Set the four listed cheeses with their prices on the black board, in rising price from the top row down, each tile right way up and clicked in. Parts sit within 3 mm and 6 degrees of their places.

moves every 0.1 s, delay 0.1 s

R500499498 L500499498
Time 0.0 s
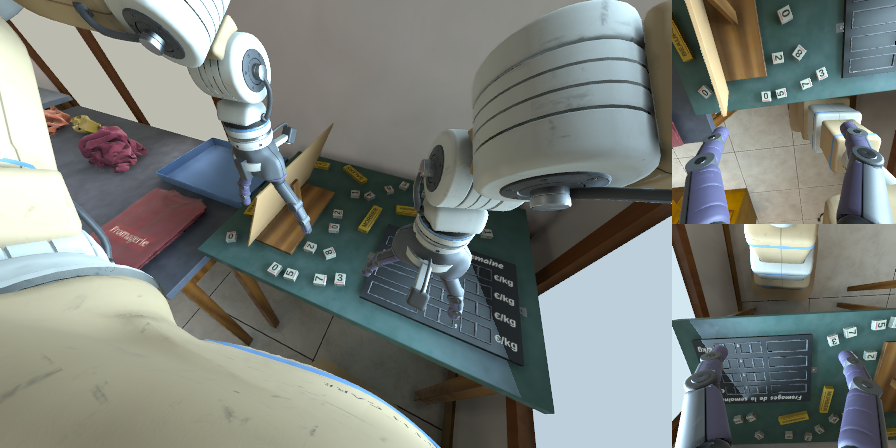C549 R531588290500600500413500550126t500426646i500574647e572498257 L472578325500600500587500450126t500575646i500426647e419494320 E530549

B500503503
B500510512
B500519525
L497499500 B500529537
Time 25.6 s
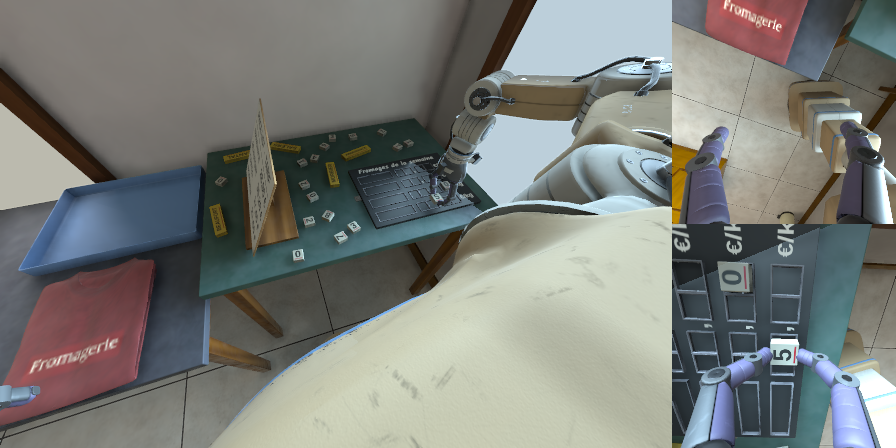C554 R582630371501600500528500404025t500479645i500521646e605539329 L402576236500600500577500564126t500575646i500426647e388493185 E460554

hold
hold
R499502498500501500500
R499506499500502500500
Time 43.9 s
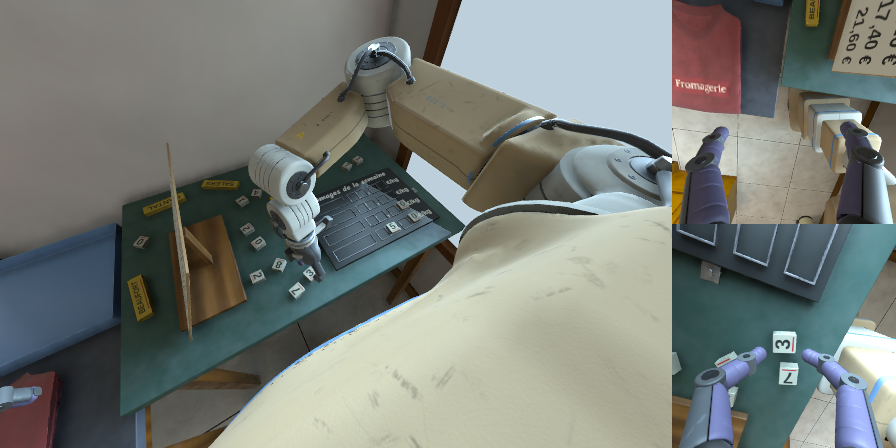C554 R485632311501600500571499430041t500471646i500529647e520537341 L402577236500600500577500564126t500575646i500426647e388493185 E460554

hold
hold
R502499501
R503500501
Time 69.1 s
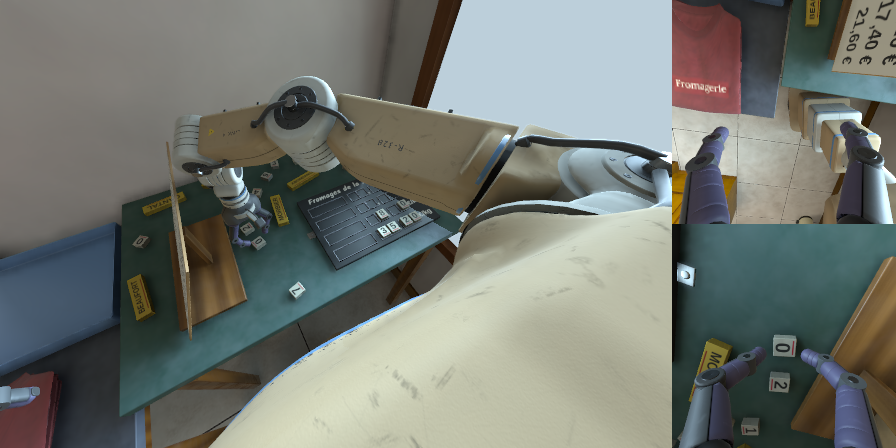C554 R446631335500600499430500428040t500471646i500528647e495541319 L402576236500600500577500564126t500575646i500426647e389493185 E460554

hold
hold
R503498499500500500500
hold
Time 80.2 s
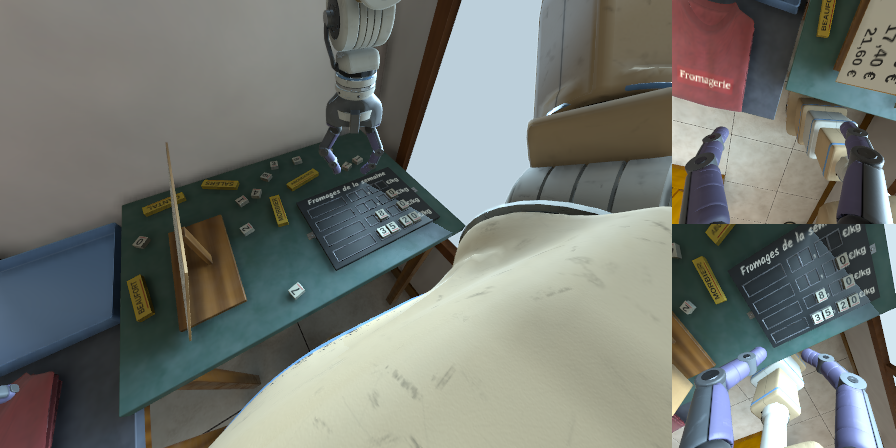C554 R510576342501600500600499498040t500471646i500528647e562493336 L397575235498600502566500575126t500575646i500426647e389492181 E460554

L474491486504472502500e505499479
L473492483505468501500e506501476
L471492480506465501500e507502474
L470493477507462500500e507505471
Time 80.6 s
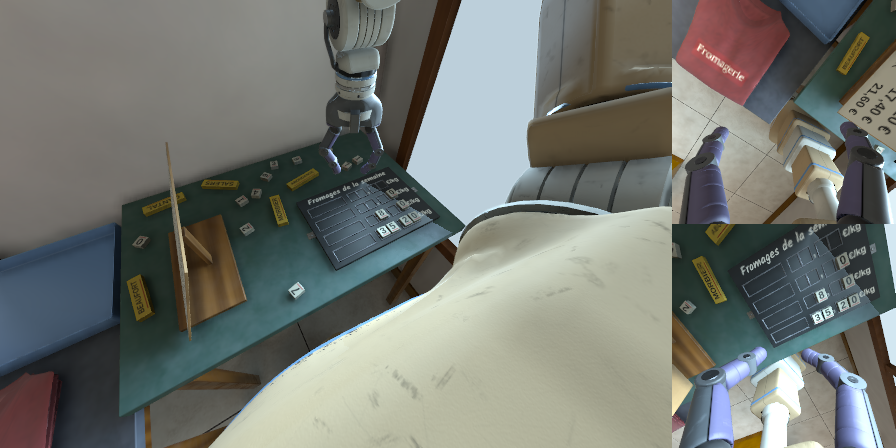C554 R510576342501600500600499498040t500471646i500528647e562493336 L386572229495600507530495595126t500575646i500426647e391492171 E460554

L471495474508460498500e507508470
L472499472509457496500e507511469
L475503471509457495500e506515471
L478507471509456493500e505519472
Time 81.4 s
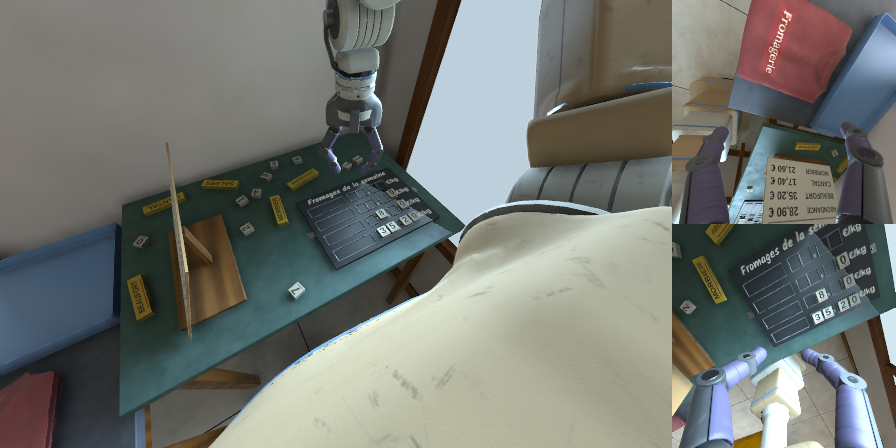C554 R510576342501600500600499498040t500471646i500528647e562494336 L364577208494597525415482549126t500575646i500426647e396508144 E460554

L497530490506460482500e495534490
L500533496504462481500e492533496
L503534502502464481500e490532501
L506533507501467481500e488533507
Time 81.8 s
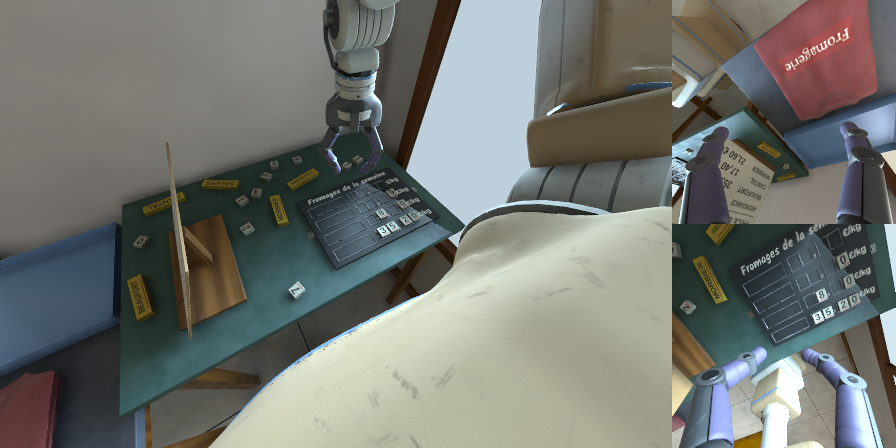C554 R510576342501600500600499498040t500471646i500528647e562493336 L361590204503594534401506490126t500575646i500426647e394522140 E460554

L507531511499469481500e486529511
L507529514496471482500e485523517
L506526515494474484500e484519519
L505523514492475486500e485516520
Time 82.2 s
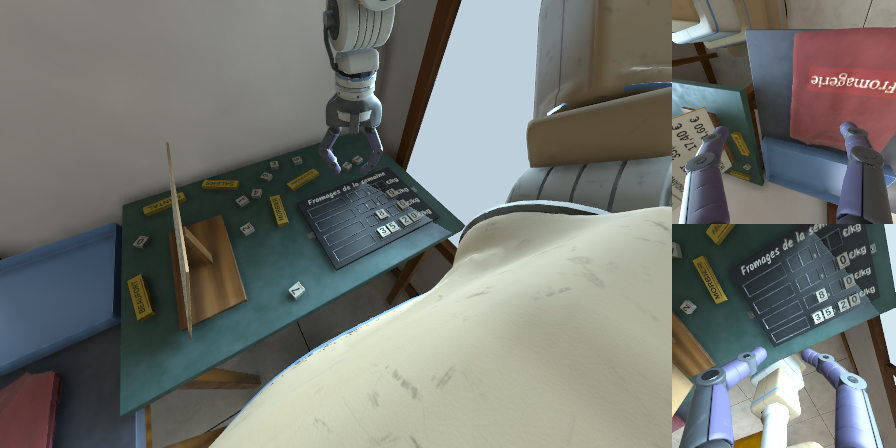C554 R510576342501600501600499498040t500471646i500528647e562494336 L364606210514592535426534442126t500575646i500426647e387536146 E460554

Re498499500 L503518512491477489500e485509522
L500514510489479492500e486504522
L496510508488478494500e486499523
L493506504488480497500e488494521
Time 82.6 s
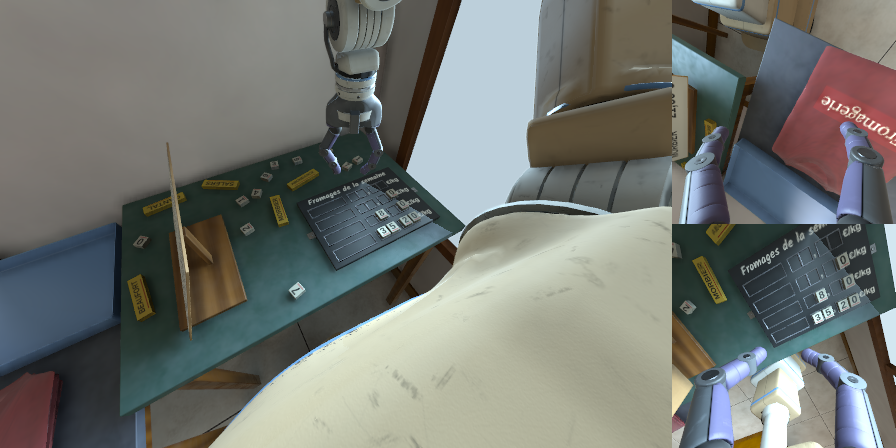C554 R510576342501600501600499498040t500471646i500528647e562493336 L364614215518595527456533416126t500575646i500426647e382538155 E460554

L491503502488481499500e489491521
L489500499489482501500e492491519
L487497496490483502500e494490517
L485495494490483503500e494488516
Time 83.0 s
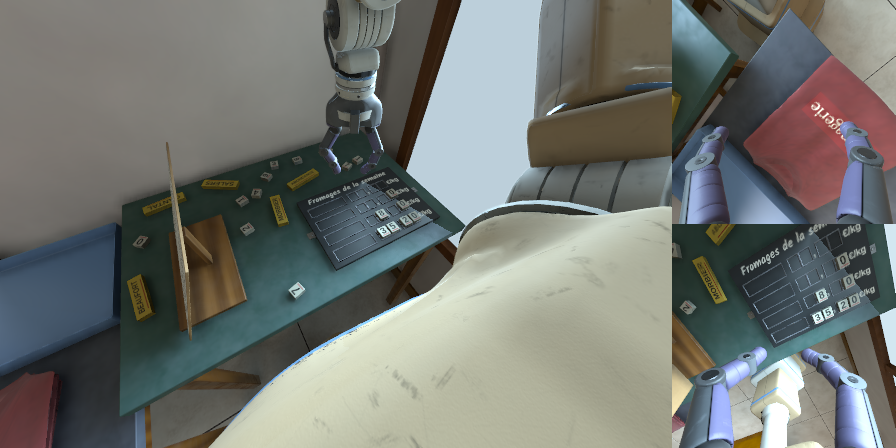C554 R510577342501600501600499498040t500471646i500528647e562493336 L360616215514598517479519404126t500575646i500426647e379535161 E460554

L485493493491485504500e496486515
L487492493493487505500e498487511
L488491493494488505500e498490510
L490492493495491504500e498491509
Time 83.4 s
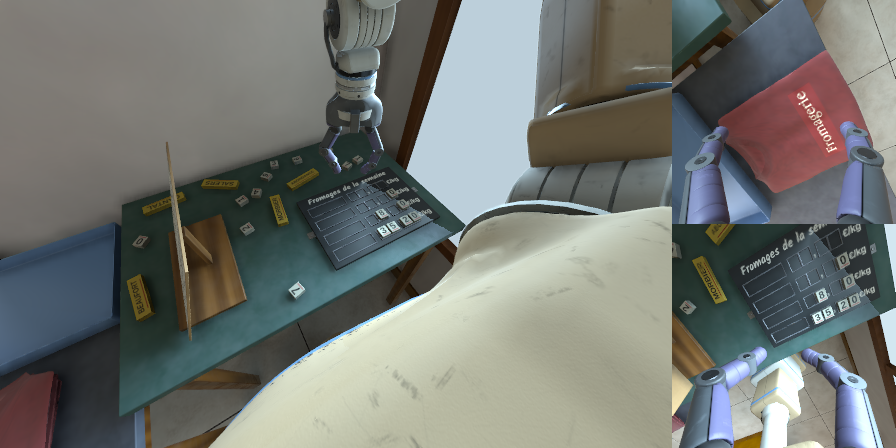C554 R510576342501600501600499498040t500471646i500528647e562493335 L352613212506600506502506400126t500575646i500426647e378529166 E460554

L493493494496493503500e499491507
L495494496497495503500
L498496498498497502500
hold
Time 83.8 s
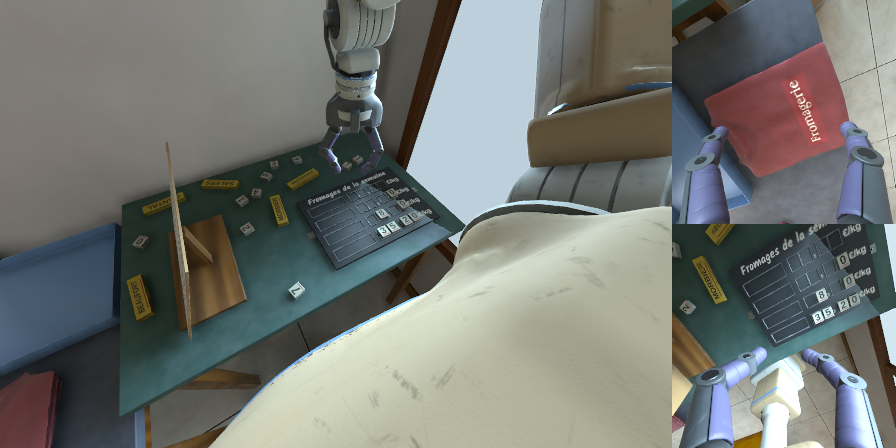C554 R510576342501600501600499498040t500471646i500528647e562493336 L348611209501600500513500401126t500575646i500426647e377526168 E460554

hold
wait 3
L502497500
L503496499
hold
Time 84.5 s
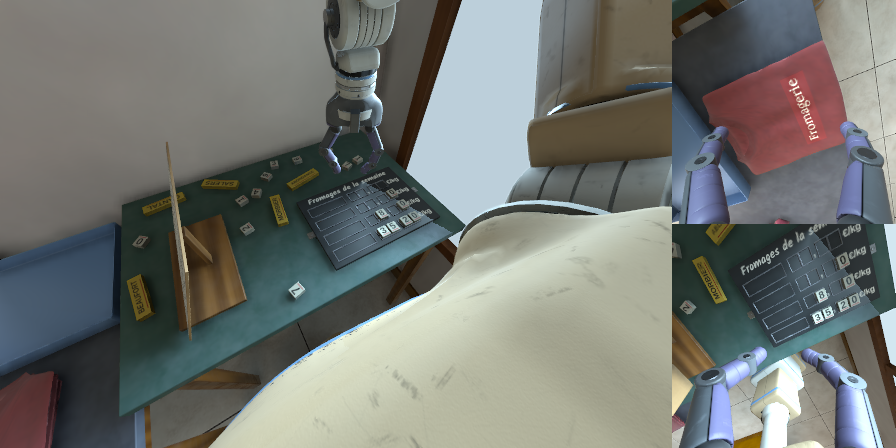C554 R510576342501600501600499498040t500471646i500528647e562493336 L348611209500600500515500401126t500575646i500426647e377526168 E460554

L502498500
hold
L501499499t500497500i500504500
L501502492500497500500t500488500i500512500
L501507483500494500500t500488500i500512500
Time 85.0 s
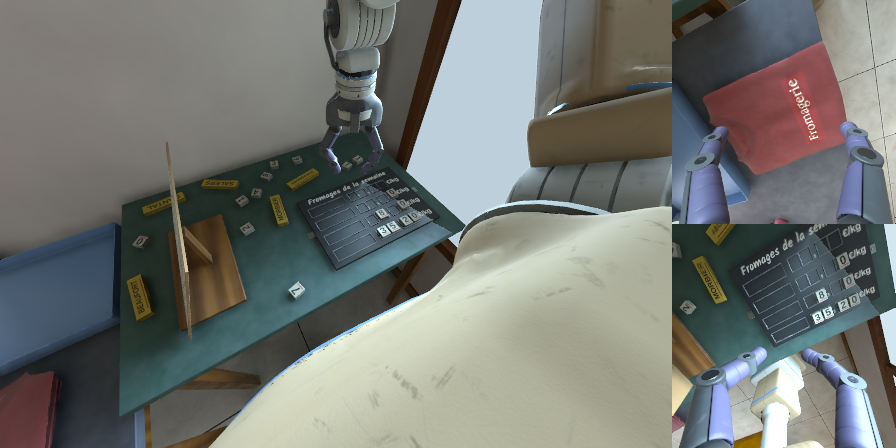C554 R510576342501600501600499498040t500471646i500528647e562493336 L348611209500600500515500401126t500573646i500428647e378527167 E460554

L500513471500490500500t500490500i500511500
L499519461500486500500t500493500i500511500
L499518463500487500500t500494500i500511500
L499514470500489501500t500495500i500511500
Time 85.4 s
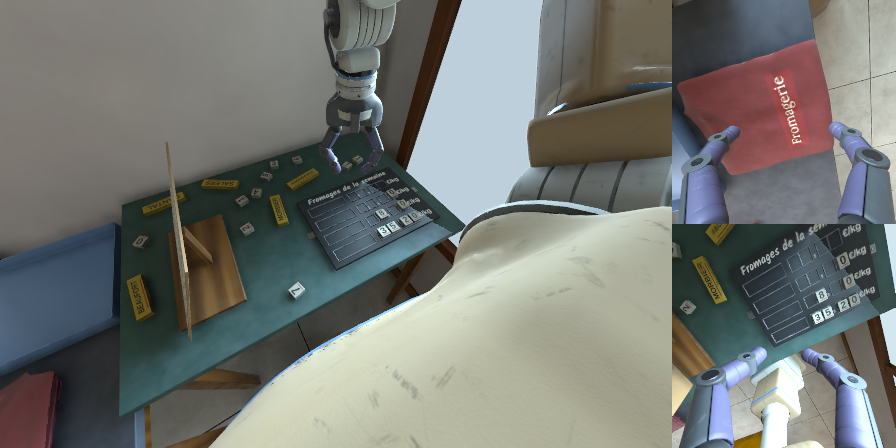C554 R510576342501600501600499498040t500471646i500528647e562493336 L347618195501600500532500405099t500559646i500443647e381533157 E460554

L500508481500493501500t500494500i500511500
L501504490500496500500t500493500i500511500
R502499500 L501501496t500492500i500511500
L502499498t500492500i500512500
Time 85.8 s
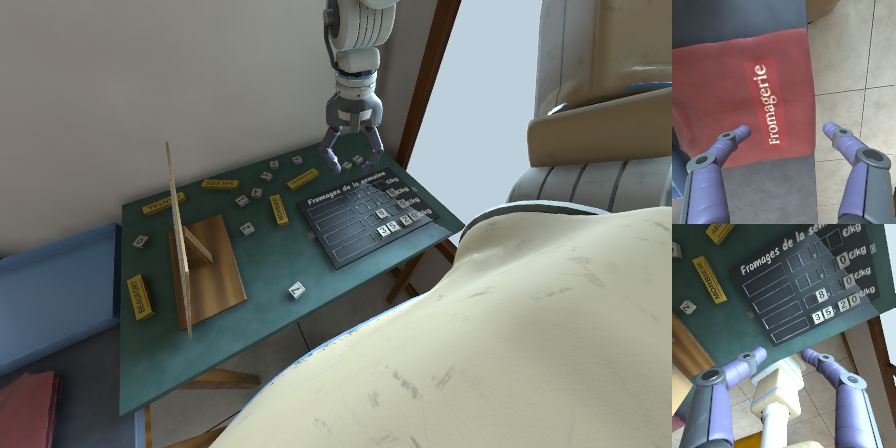C554 R510576342501600501600499498040t500471646i500528647e562493336 L347622188501600500540500409079t500551646i500456647e382535154 E460554

L502498499t500492500i500512500
Lt500492500i500511500
Lt500492500i500505500
Lt500489500i500504500 B500500499
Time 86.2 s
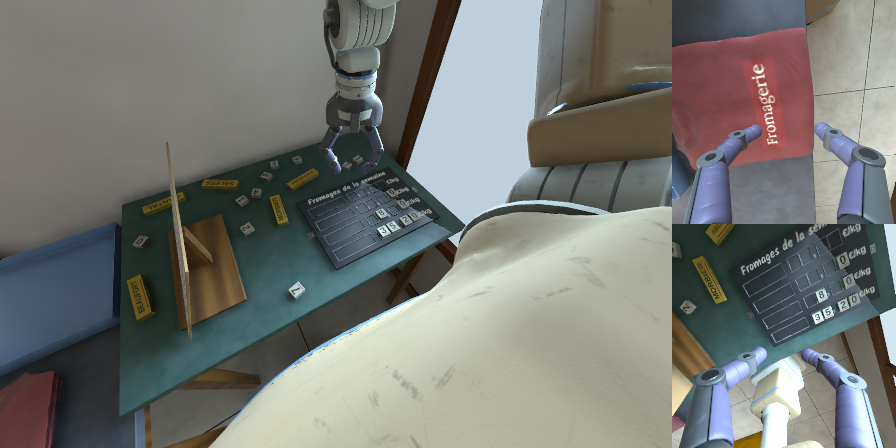C554 R510576342501600501600499498040t500471646i500528647e562493336 L347622188500600500540500409056t500542646i500469647e383535153 E460554

Lt500488500 B501500494
Lt500495499i500511498 B503500485
Li500501500 B504501475
Lt500498500i500499500 B505501465
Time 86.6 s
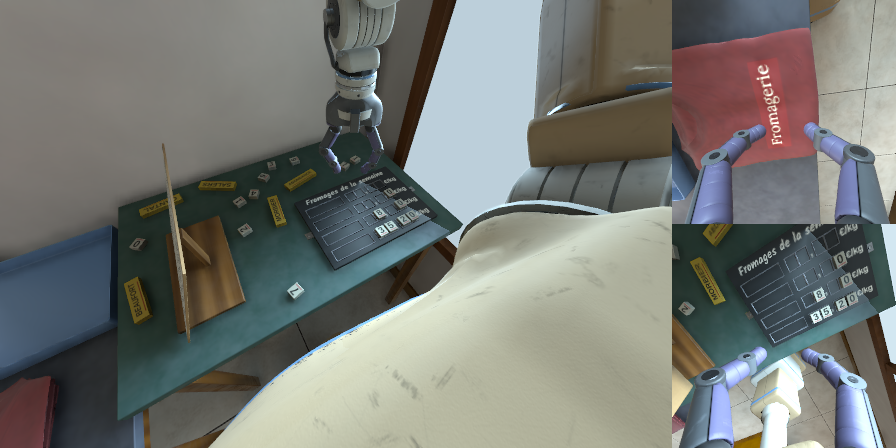C554 R510576342501600501600499498040t500471646i500528647e563493336 L347622188500600500540500409040t500531646i500475646e381535155 E460554

B507501456
B508502449
Lt500499500 B509502442
B510501436
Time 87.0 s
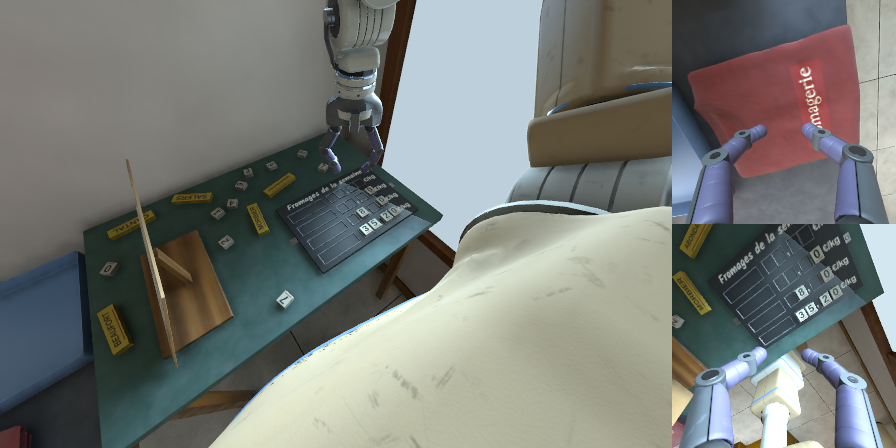C554 R510576342501600501600499498040t500471646i500528647e562493336 L347622188500600500540500408040t500529646i500472647e382535154 E460554

B511501429
B512502425
B512502424
B513502422
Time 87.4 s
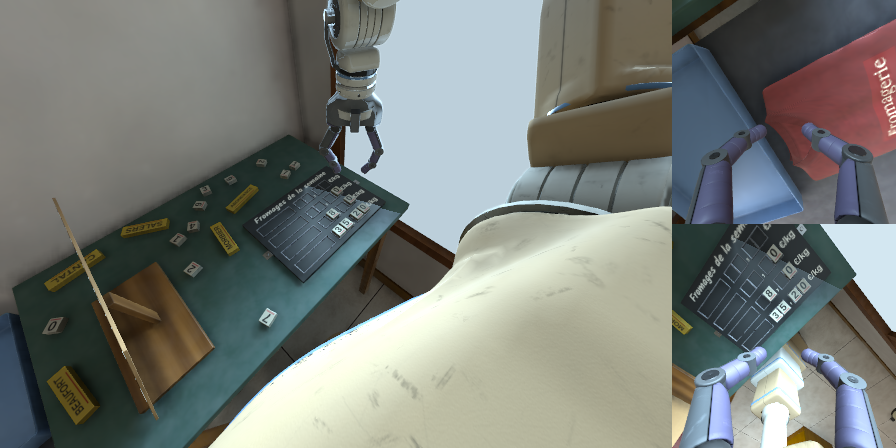C554 R510576342501600501600499498040t500471646i500528647e562493336 L347622188501600500540500408040t500529646i500472647e382535153 E460554

B513502419
B512502420
B512501424
L502498500500500501500 B512501425
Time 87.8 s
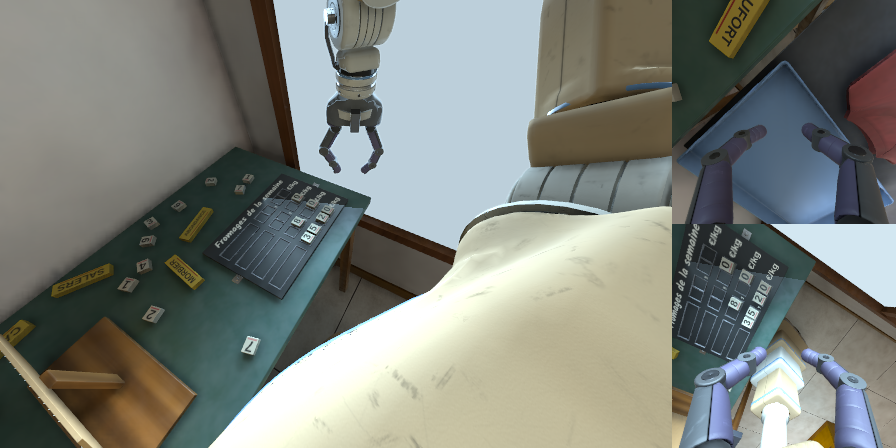C554 R510576342501600501600499498040t500471646i500528647e565493335 L347622188501600500540500408041t500529646i500472647e380535158 E460554

B511502430
B510502435
B509501443
B508501448
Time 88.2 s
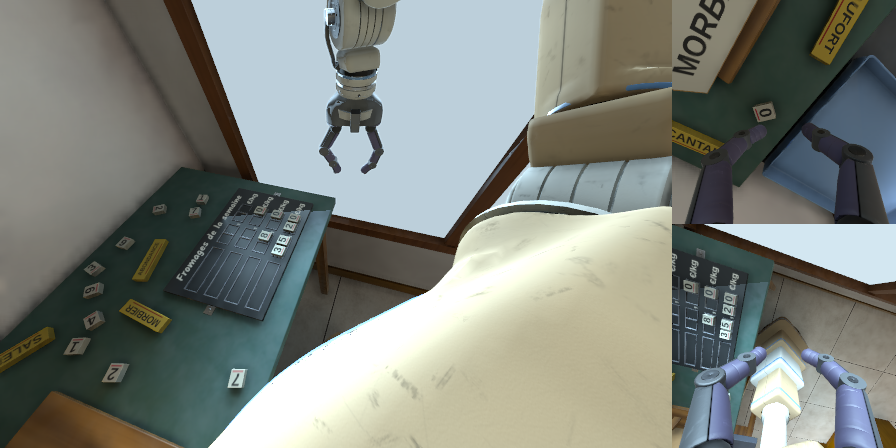C554 R510576342501600500600499498040t500471646i500528647e563493336 L347622188500600500540500409041t500529646i500472647e383535153 E460554

B507502457
B506501466
B504501475
B502501484
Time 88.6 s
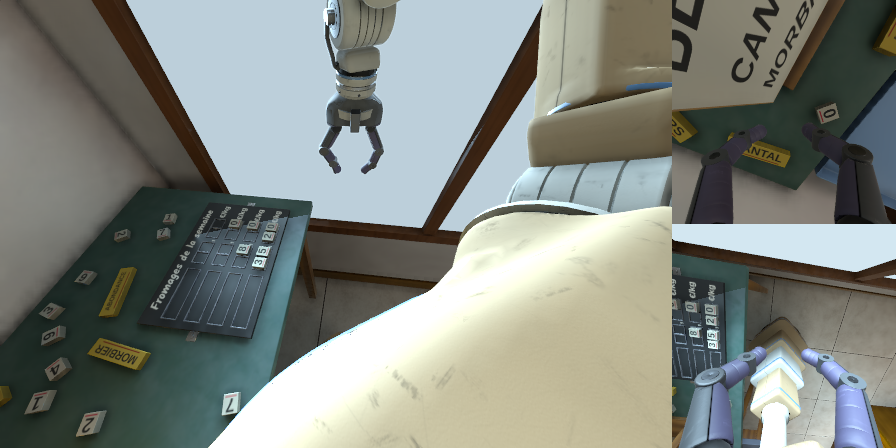C554 R510576342501600501600499498040t500471646i500528647e563493336 L347622188500600500540500409041t500529646i500472647e383535153 E460554

hold
hold
hold
hold
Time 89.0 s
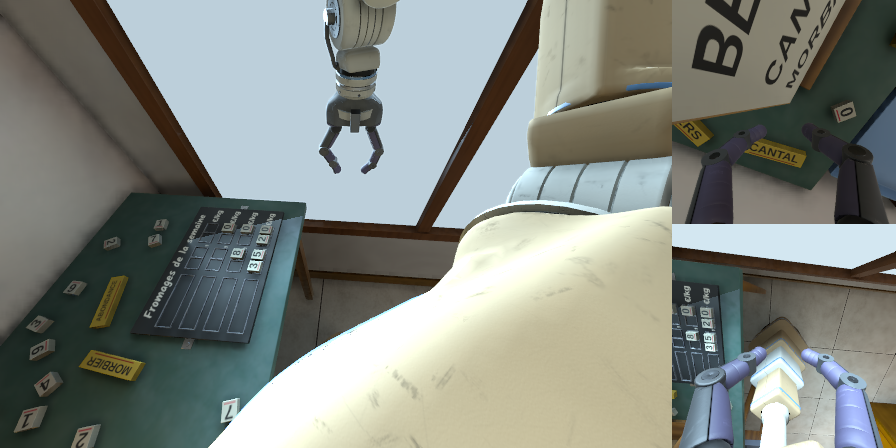C554 R510576342501600501600499498040t500471646i500528647e562493336 L347622188500600500540500409041t500529646i500472647e383535153 E460554

E502500
E515500
E539500
E570499
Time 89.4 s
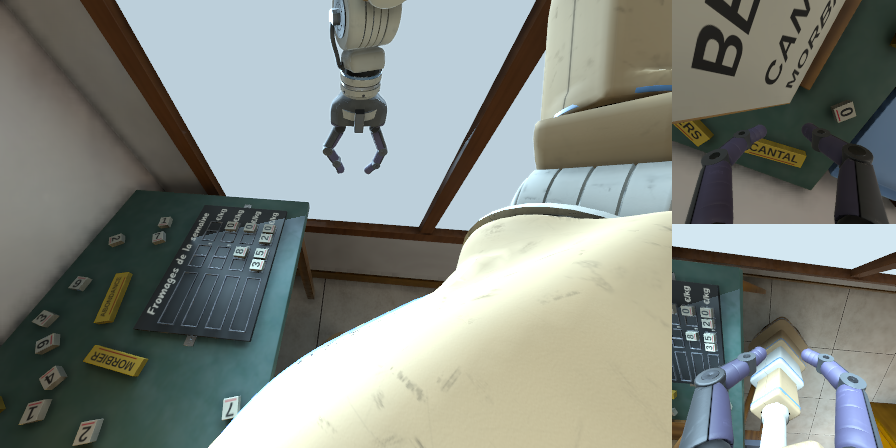C554 R516576341501600500600499493040t500471646i500528647e568493332 L344622197500600500535500406041t500529646i500472647e378535160 E463554

E602498
E628497
E645497
E654497
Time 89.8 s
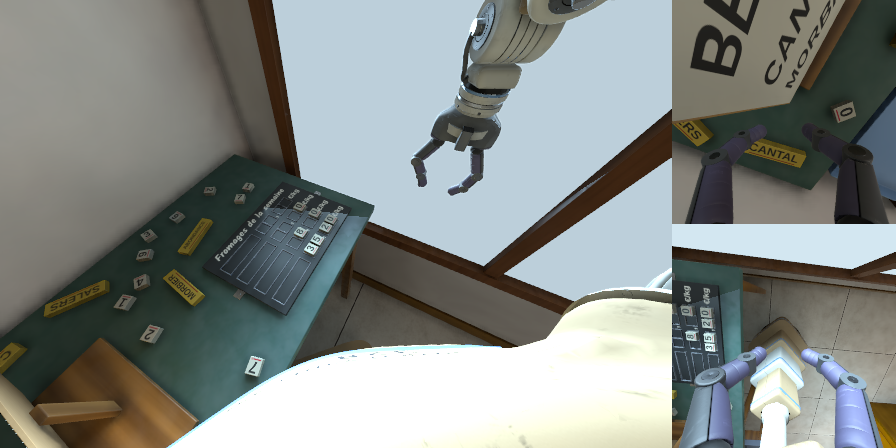C554 R559576326501600500588499453040t500471646i500528647e603493296 L344622264500600500494500400041t500529646i500472647e360535216 E487553

E653497
E642498
E622498
E594498
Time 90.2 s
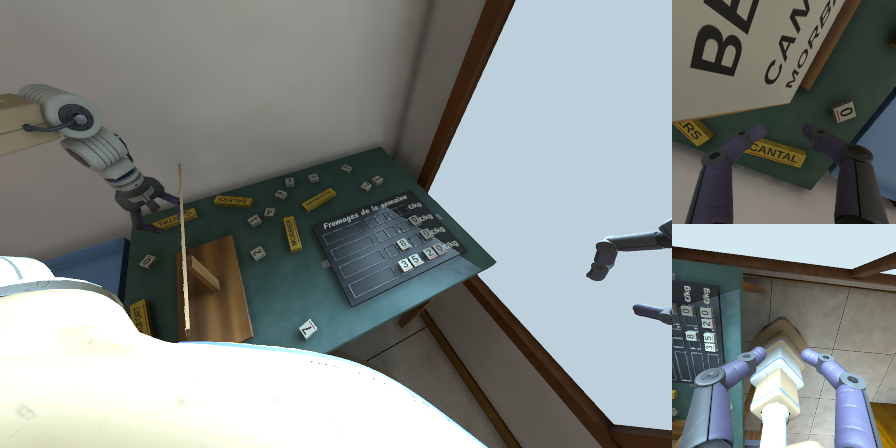C553 R607576264501600499536499407040t500471646i500528647e621494213 L404623359500600500430500429041t500529646i500472647e385535312 E528552

E559499
hold
hold
hold
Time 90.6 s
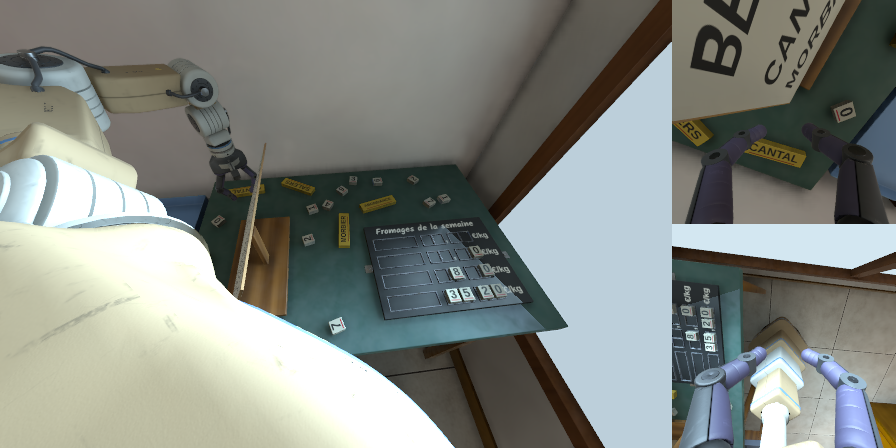C553 R611577242501600499516499401040t500471646i500528647e615494190 L431623376500600500417500444041t500529646i500472647e403535334 E540552

hold
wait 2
L495500501500493500500
L490502504500484500500
L485504509500475500500
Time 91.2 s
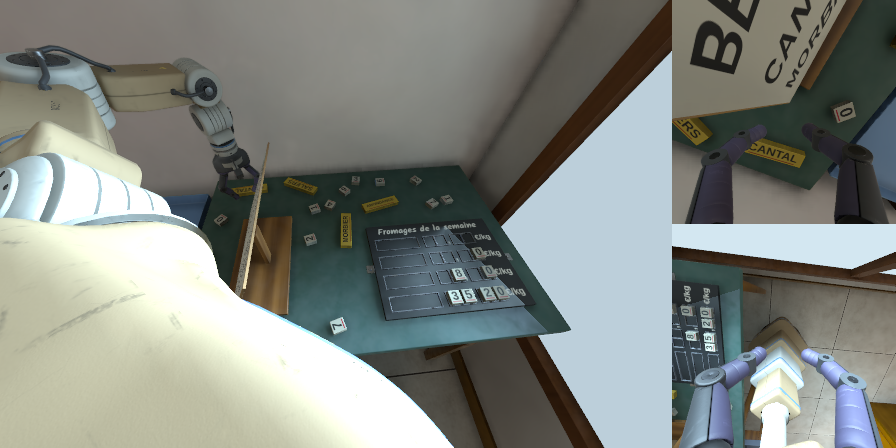C553 R611577242501600499516499401040t500471646i500528647e615494189 L431623377500600500419500441041t500529646i500472647e404535335 E540552

L483505515500468500500
L484506521501463500500
L488506525501460501500
L494506526500461501500
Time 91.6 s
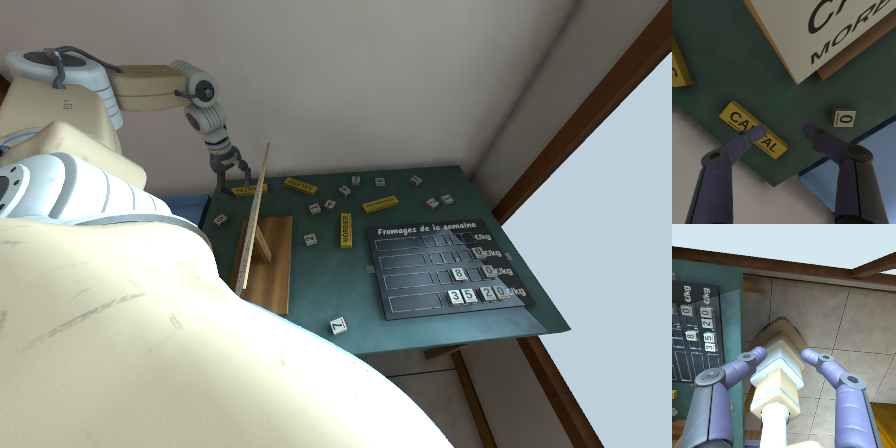C553 R611577242501600499516499401040t500471646i500528647e615494189 L424626384500600500455500411041t500529646i500472647e407536337 E540552

L499508524501464500500
L502508519501471500500
L502506512501478500500
L502504507501485500500
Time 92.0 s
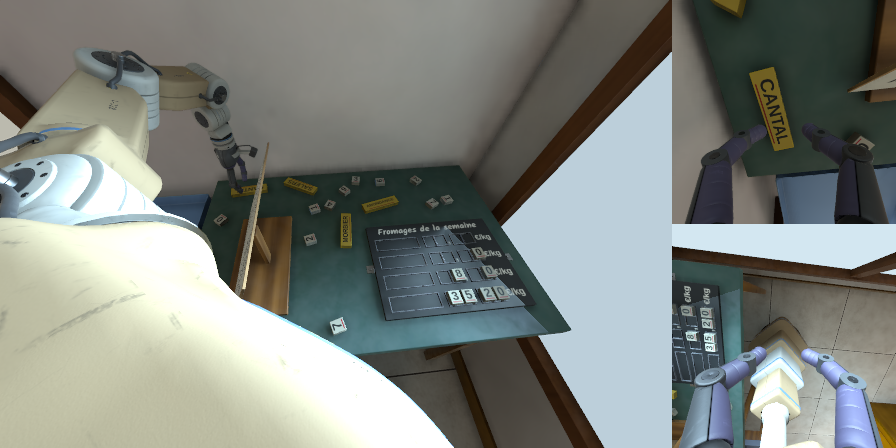C553 R611577242501600499516499401040t500471646i500528647e615494189 L423630394500600499506499400041t500529646i500472647e420538344 E540552

L502502503501493500500
L501499500501497500500
hold
L500498498
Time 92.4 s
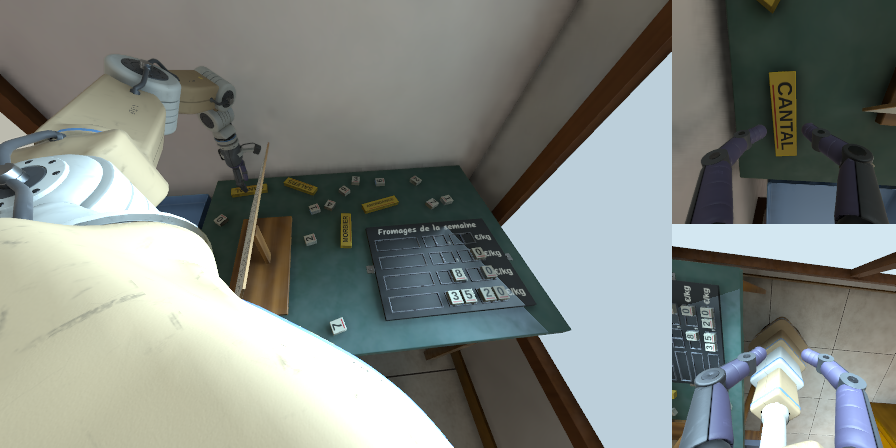C553 R611577242501600499516499401040t500471646i500528647e615494189 L424632397500600500521500402041t500529646i500472647e424541346 E540552

hold
L500499498
L502506498500501500500
L503512498
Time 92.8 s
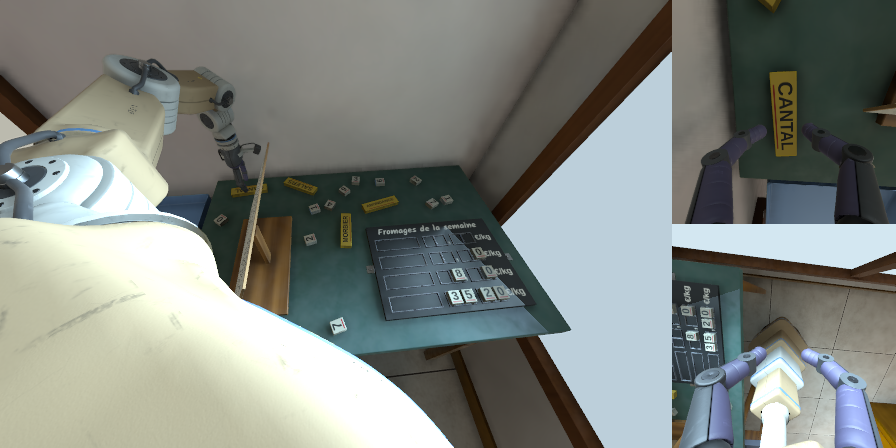C553 R611577242501600499516499401040t500471646i500528647e615494189 L424632397500600500521500402041t500529646i500472647e424541346 E540552

L503512498
L501509498t500495500i500505500
L500505498
Lt500495500i500505500
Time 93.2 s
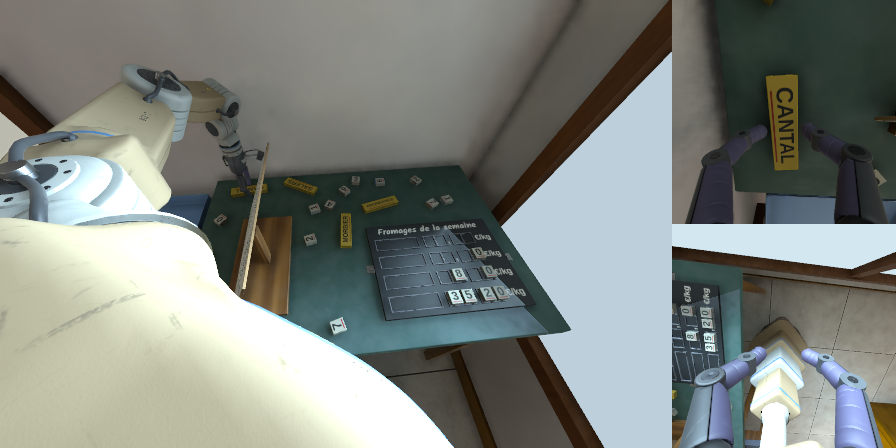C553 R611577242501600499516499401040t500471646i500528647e615494189 L424638397500600500520500402037t500527646i500473647e426544346 E540552

Lt500495500i500505500
Lt500495500i500505500
Lt500499500i500501500
Lt500487495i500520492
L500497498t500475488i500537481
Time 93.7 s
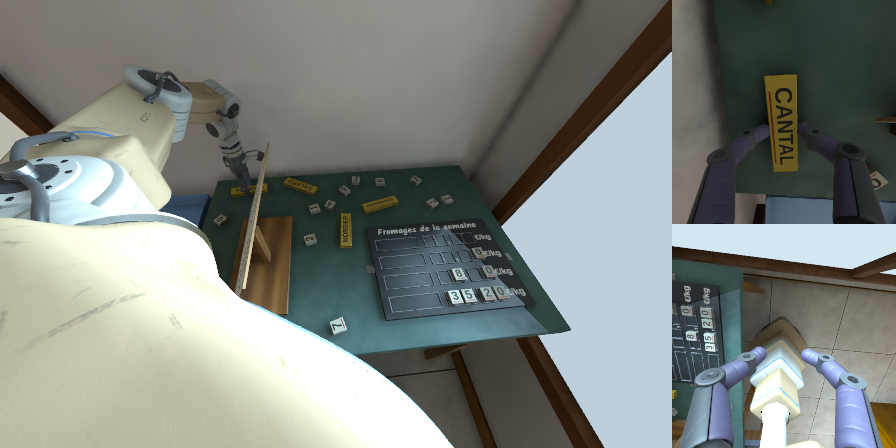C553 R611577242501600499516499401040t500471646i500528647e615494189 L425638397500600500520500402029t500523647i500477647e426544346 E540552

L500489498t500467482i500546471
L502480498500501501500
L511475497500508500500i500546472
L523474496500516500500t500469484
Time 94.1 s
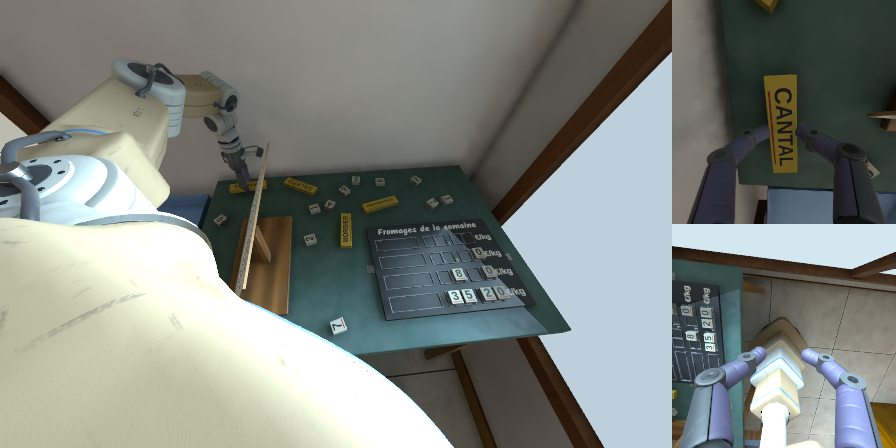C553 R611577242501600499516499401040t500471646i500528647e615494189 L427632397500600500515500401025t500520645i500478646e424540346 E540552

L539479493500526500500
L551486490500535500500
L557490487500540500500e517487506
L560491483500542500500
